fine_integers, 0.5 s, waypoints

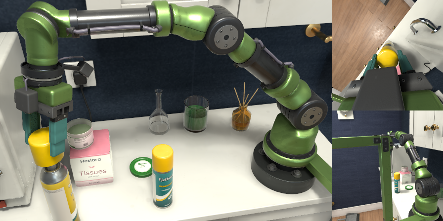R 575 -20 1102, 18 15 -97, 64 -77 0, 55. Camera 517 498 1516, -27 -76 -59, -94 33 0
57468,-2035,110231,-28553,-10409,-3445,5493

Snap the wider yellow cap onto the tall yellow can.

57468,-2018,106831,-28463,-10491,-3432,5346
